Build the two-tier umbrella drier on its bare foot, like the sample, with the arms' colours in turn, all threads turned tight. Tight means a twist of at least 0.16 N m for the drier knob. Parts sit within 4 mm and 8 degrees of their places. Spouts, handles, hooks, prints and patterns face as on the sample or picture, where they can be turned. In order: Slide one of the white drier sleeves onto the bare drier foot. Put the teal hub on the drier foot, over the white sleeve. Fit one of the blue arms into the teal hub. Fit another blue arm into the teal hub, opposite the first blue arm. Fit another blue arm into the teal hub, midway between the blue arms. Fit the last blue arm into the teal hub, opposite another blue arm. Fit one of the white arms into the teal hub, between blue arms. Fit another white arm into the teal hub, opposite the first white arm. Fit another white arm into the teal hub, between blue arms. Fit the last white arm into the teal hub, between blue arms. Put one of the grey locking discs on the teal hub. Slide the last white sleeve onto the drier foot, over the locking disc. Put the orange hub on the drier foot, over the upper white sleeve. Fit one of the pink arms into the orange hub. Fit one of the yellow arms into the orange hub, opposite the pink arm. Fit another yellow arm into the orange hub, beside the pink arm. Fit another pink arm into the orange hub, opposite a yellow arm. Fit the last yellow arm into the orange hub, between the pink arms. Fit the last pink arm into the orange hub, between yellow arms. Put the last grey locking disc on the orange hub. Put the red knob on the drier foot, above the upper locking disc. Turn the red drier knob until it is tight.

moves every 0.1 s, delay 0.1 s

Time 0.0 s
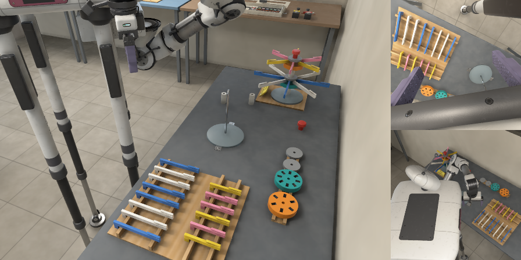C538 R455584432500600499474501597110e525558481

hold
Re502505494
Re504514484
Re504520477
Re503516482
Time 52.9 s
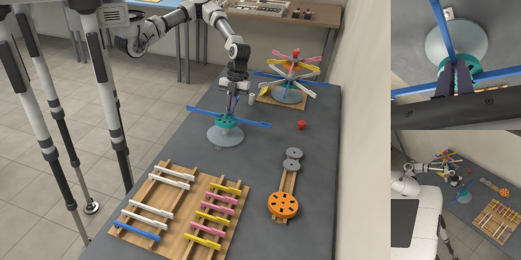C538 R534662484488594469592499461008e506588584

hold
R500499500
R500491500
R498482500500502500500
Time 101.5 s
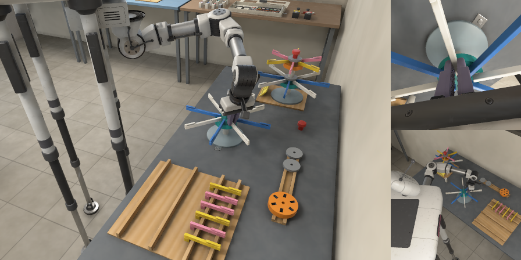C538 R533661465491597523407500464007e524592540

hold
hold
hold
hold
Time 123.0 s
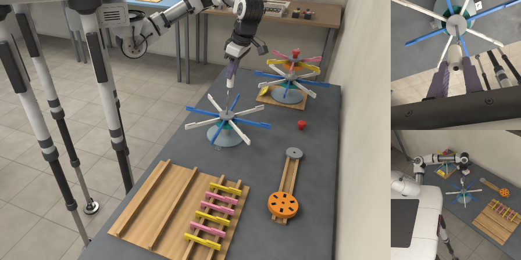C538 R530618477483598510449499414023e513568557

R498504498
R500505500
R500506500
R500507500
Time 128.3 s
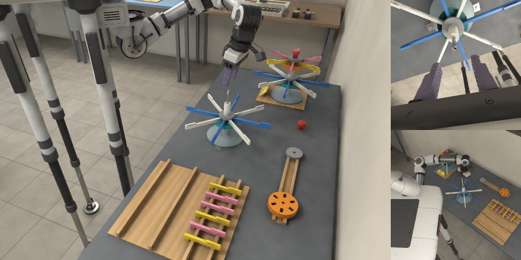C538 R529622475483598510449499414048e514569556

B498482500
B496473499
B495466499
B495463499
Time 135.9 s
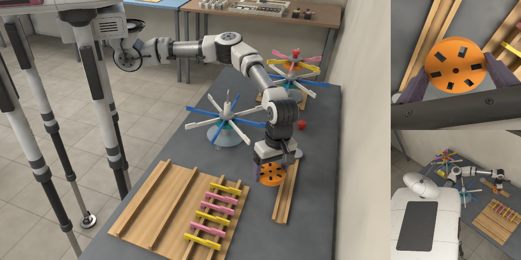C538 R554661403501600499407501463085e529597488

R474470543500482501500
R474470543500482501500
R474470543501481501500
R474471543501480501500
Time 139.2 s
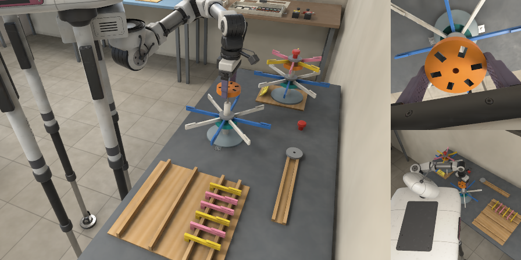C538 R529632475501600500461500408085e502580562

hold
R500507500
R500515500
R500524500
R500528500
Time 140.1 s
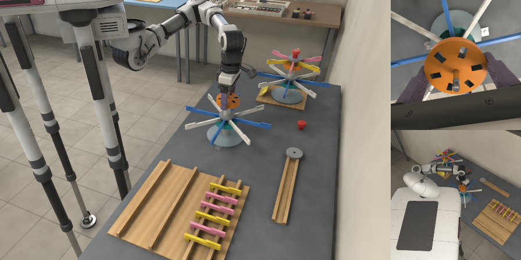C538 R529644475500600500461500408085e503585562

hold
hold
hold
hold
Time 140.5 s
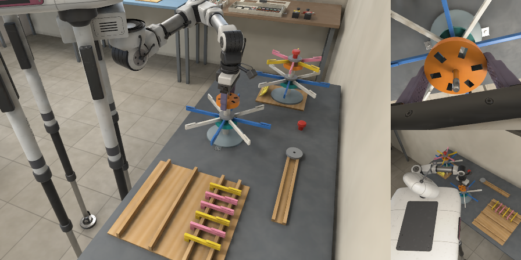C538 R529644475501600500461500408085e503585562

R500500500500499500525
hold
R500500500500500500500
hold
hold
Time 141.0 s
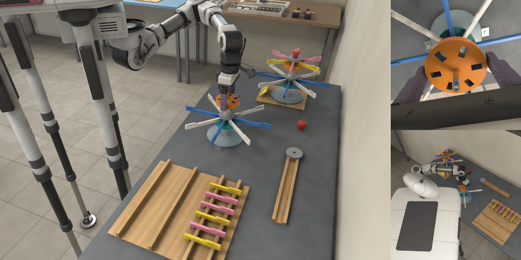C538 R529644475501600500461500408099e503585562

hold
R500499500
R500492500
R501484499
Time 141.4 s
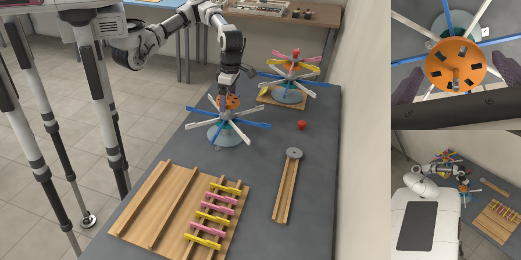C538 R529644475501600500461500408110e503585562

R504478492
R507478482
R510481466
R510485453500500500460e529491458
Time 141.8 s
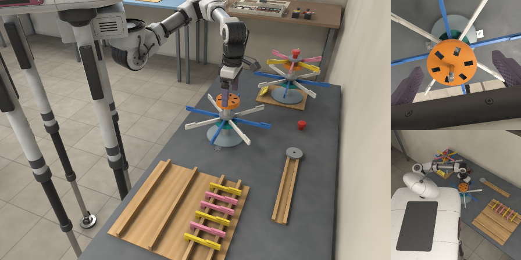C538 R531636470501600500461500408110e504581559

R501493445500500500460
R489501445500500500460
R476509449500500500460
R468515454499500499460
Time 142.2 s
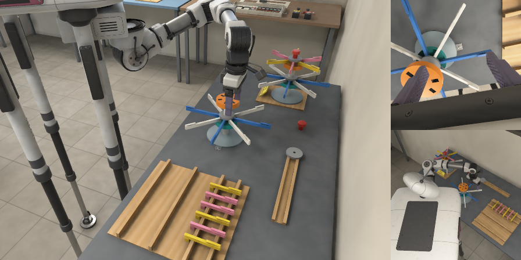C538 R530634449500600500461500408086e515578541

R464521458499500499460
R465525459500500500460
R470528458500500500465
R475529455
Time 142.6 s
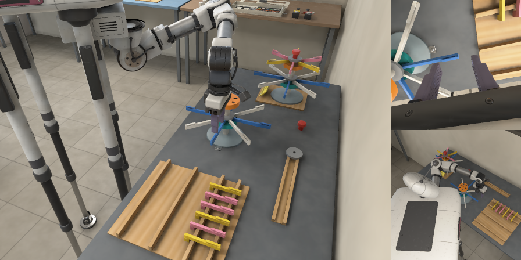C538 R516642432501600500461500408041e522577524

R481530453
R486530451
R492531450
R498531450e504524450
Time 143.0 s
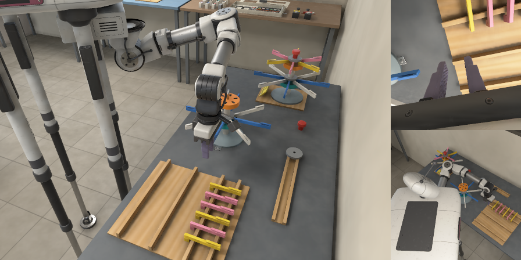C538 R508654413501600500461500408028e526581503

R502530454
R504529460
R505527473
R503526486
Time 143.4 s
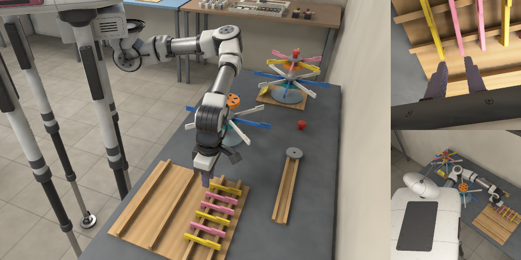C538 R509666395501600499461500408028e527590484

R502524495
R501520499
R501512500
hold
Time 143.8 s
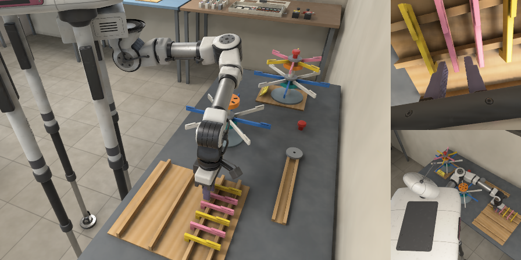C538 R509675393501600499461500408028e527596480

hold
hold
R500500500500500500472
hold
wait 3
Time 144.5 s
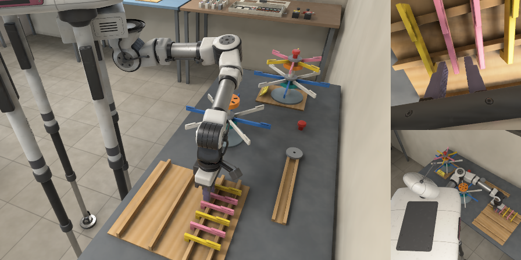C538 R509676393501600499461499408022e527597480

hold
hold
hold
R500495500
R500487500
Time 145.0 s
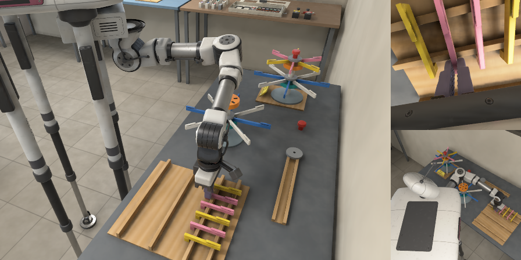C538 R509676393501600499461499408007e527597480

R502476506500505501500
R503468516500514501500
R506464529500521501500
R508462539500523500500
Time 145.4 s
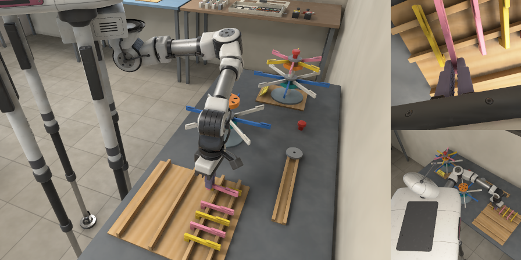C538 R510666397500600499450499413007e527592483

R510463545501525500500
R510463547501528501500
R510463548502532501500
R510462548501536501500
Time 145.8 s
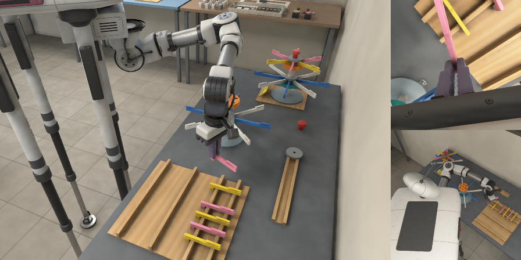C538 R514651415500600499423499437007e527585502

R510463548501538500500
R511465548502540501500e491500547
R511468550502538500500
R512471552502535500500
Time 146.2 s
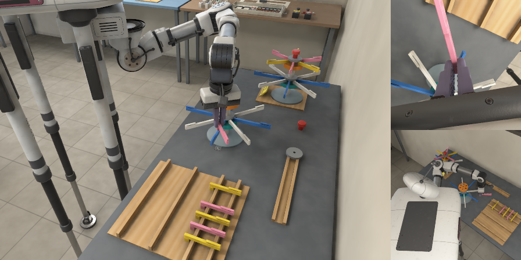C538 R518636434500600501401501485007e524581522

R512476555501529500500
R512483557501524501500
R512493553501520501500e474500548
R510503545501517500500e474497540
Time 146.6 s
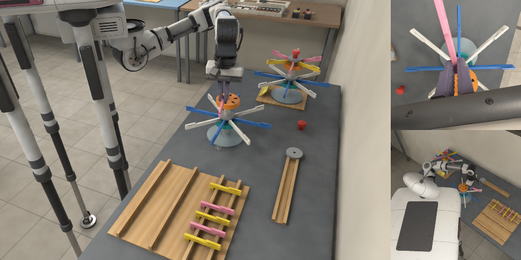C538 R523628456501600502403501524007e517584542

R507511531501513500500e482503528
R504517516501508500500e493511515
R502515505500504500500e499510505
R500508501500502500500e501506501
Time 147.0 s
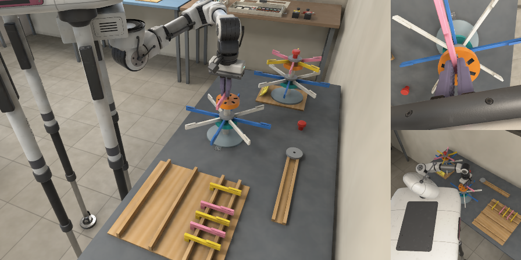C538 R526632467502600503408501539007e510585554

R500502500
hold
hold
R500502500
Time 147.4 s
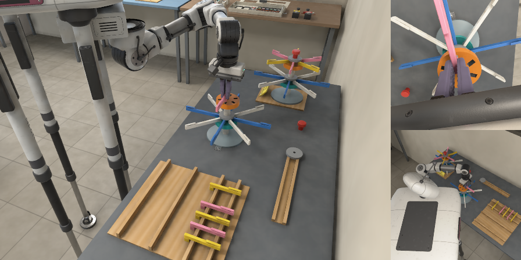C538 R526633467502600503408501540007e510587554

R501504500
R501506500
R500507500
R499508500
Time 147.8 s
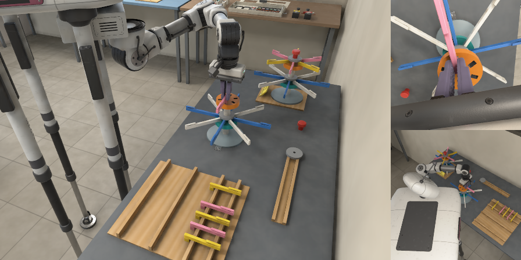C538 R526635467502600503408501540007e510587555

R500507500
R500505500
hold
hold
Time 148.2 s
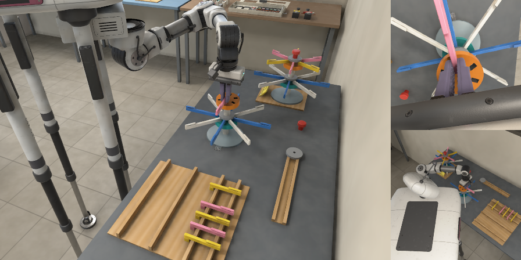C538 R526637467502600503408501540007e510588555

hold
R500505500502500499500
R500508500503500499500
R500510500503500499500
R500510500502500499500
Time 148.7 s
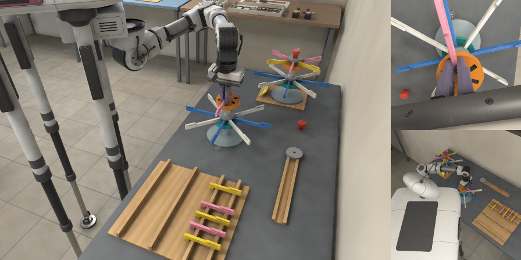C538 R526638467503600505408501540007e511588554

R500509500
R500507500
hold
R500505500
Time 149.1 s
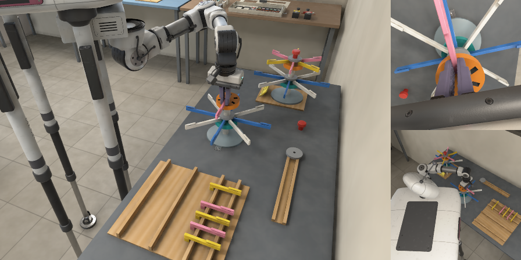C538 R526640467505600507408502540007e512588553

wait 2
R500502500
R500500500500500501513
hold
R500500500
hold
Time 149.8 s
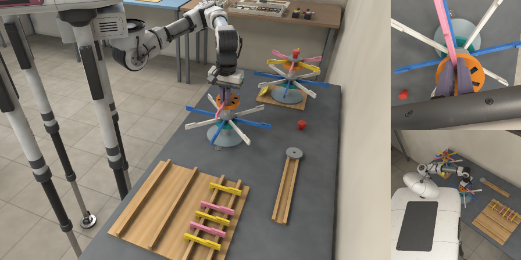C538 R526640467504600507408501540007e512588553

hold
hold
hold
hold
R501498500
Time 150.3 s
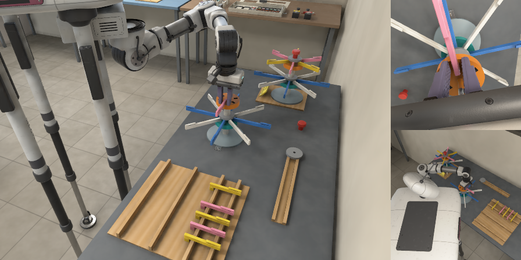C538 R526640467504600507408501540020e512588553

R501491500
R500483498500498500500
R497477489500492500500
R494476477499484500500
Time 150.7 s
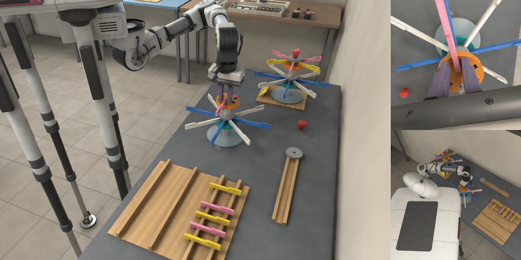C538 R526636467504600507408501539020e511586553

R490482461499477500500
R488491449499472500508
R488505443499468500500
R490517443498465500500e518493451
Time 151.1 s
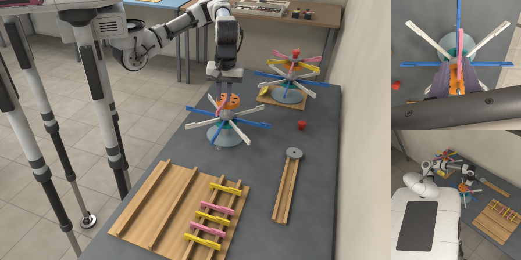C538 R522629453502600506401501511020e516577540

R492529448497463500500e521515454
R493537452497463499500e520523457
R493542454498464499500e516519459
R493543455498466499500
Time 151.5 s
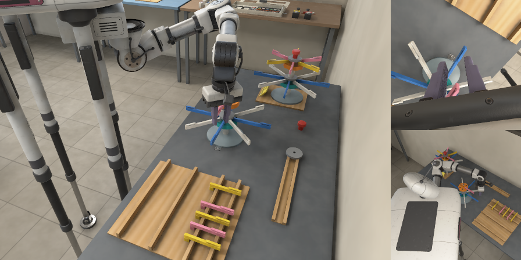C538 R519639432499600503407500463028e524580520

R493542456498468499500
R493542456498470499500
R492541457498471498500
R492540461498472498500
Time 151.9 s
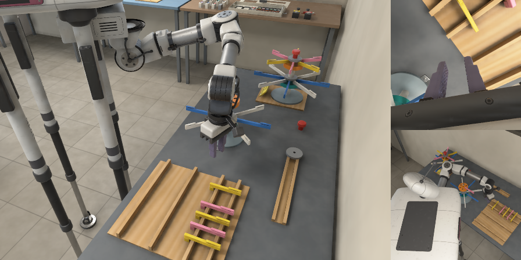C538 R516655414499600501433500426028e527585502

R494536473499478499500
R498533486499485499500
R500528496
R500522500
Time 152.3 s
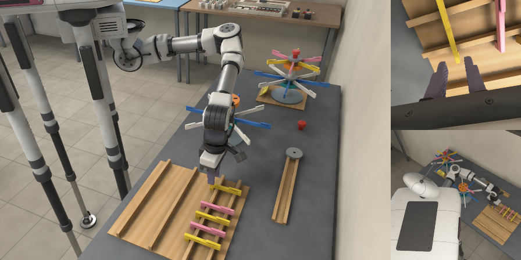C538 R513670402500600500459500409028e528591489

R500513500500500500500
hold
hold
hold
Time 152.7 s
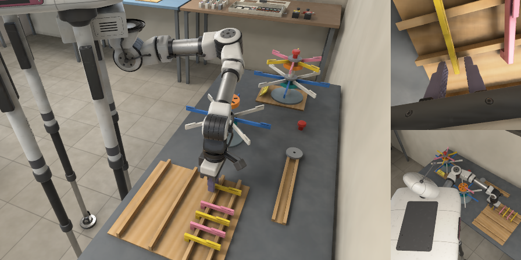C538 R513676402501600499461500408028e528594488

R500500501500500500472
hold
R500500500
hold
hold
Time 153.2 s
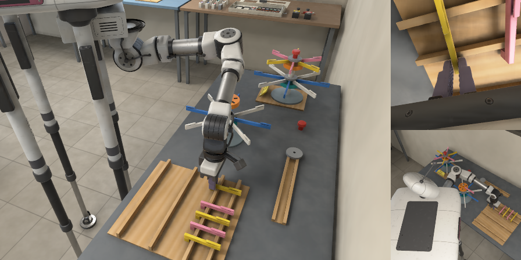C538 R513676402501600499461500408008e528594489

hold
R500496500
R500488500
R500476504500496500500
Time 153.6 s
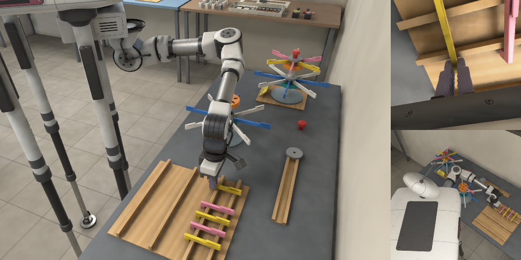C538 R513675402501600499461500408007e528594488

R501464511500489500500
R504459521500482500500
R508460532500478501500
R512464541500477501500
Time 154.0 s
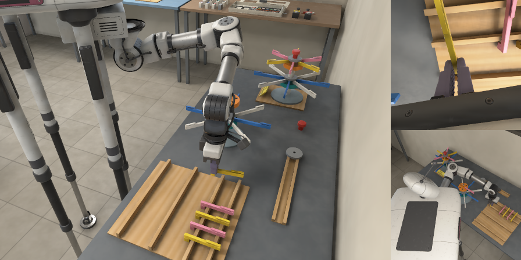C538 R514661408501600499477499403007e527586494

R516468545501477501500
R519471545501478501500e492491549
R521472545500479501500e492502550
R521473546500480501500e489500549
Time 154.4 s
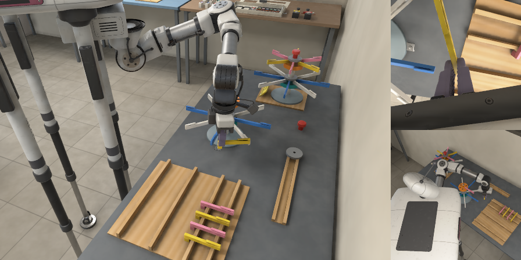C538 R521648425500600499508499400007e525578513

R522474546500481500500e484491546
R522475546501481500500e484497543
R522475546501481501500e485505542
R521475547500480501500e482503540
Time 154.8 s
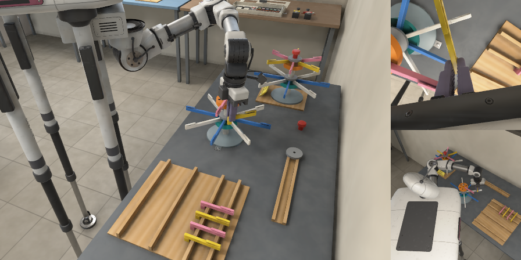C538 R530637444499600498535499406007e519577532

R519475548500479500500e477494538
R515476549500478500500e473490537
R512476550500476501500e470489536
R506481549500474501500e468490535
